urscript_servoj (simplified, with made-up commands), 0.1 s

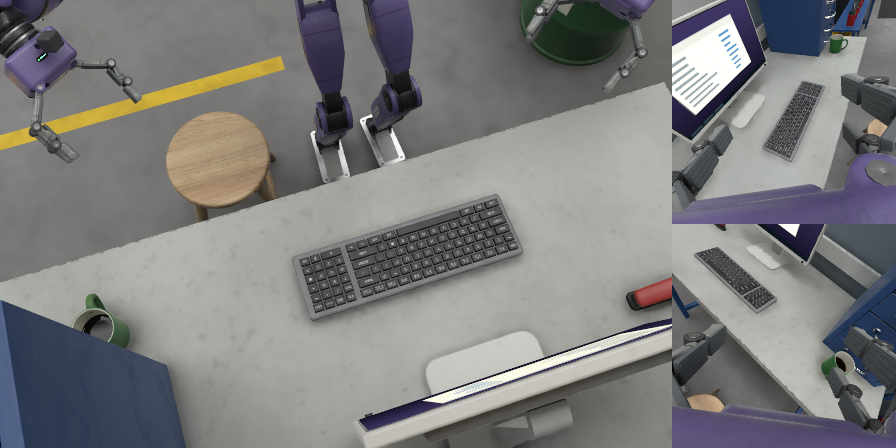R joints -16 61 80 103 117 -86 135, 362 -554 323, 72 42 -55, 56 -83 9, 128. L joints 51 64 21 128 -80 78 1, 505 149 382, 47 -76 -45, -84 -54 4, 128. Torso joints 440. Camera 914 -338 1240, -30 8 -95, 30 95 -1
right: servoj([-0.2872, 1.0677, 1.3899, 1.7917, 2.0504, -1.4980, 2.3478])
right: rq_move(0)
left: servoj([0.8876, 1.1171, 0.3725, 2.2380, -1.4040, 1.3536, 0.0242])
left: rq_move(0)
set_torso([0.440])

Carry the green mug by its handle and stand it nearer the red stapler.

right: servoj([-0.3001, 1.0743, 1.3410, 1.7893, 2.0330, -1.4861, 2.3453])
left: servoj([0.8350, 1.1166, 0.3318, 2.2235, -1.4112, 1.3199, -0.0030])
set_torso([0.465])
